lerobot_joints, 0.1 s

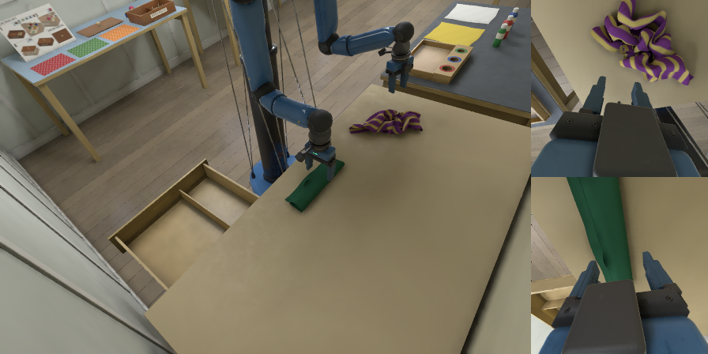R joints 15 -2 106 0 -104 -104, 407 -309 887, 0 0 -100, 100 -3 0, 80. L joints 2 -1 114 0 -108 -27, 441 227 943, 10 1 -99, -42 -91 -5, 48. Torso joints 771. Base. Camera 811 -936 1698, -50 45 -74, 76 64 -13
{"right_j1.pos": 15.4, "right_j2.pos": -2.3, "right_j3.pos": 106.2, "right_j4.pos": 0.1, "right_j5.pos": -103.9, "right_j6.pos": -103.7, "right_grip.pos": 85, "left_j1.pos": 2.3, "left_j2.pos": -0.6, "left_j3.pos": 114.0, "left_j4.pos": 0.1, "left_j5.pos": -107.6, "left_j6.pos": -27.4, "left_grip.pos": 52, "t1.pos": 770.6, "forward.pos": 0.0, "left.pos": 0.0, "turn_left.pos": 0.0}

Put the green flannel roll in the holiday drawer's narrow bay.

{"right_j1.pos": 15.5, "right_j2.pos": -2.3, "right_j3.pos": 106.2, "right_j4.pos": 0.1, "right_j5.pos": -103.9, "right_j6.pos": -103.7, "right_grip.pos": 85, "left_j1.pos": 2.3, "left_j2.pos": -0.6, "left_j3.pos": 114.1, "left_j4.pos": 0.1, "left_j5.pos": -107.6, "left_j6.pos": -27.4, "left_grip.pos": 52, "t1.pos": 770.6, "forward.pos": 0.1, "left.pos": 0.4, "turn_left.pos": 0.0}
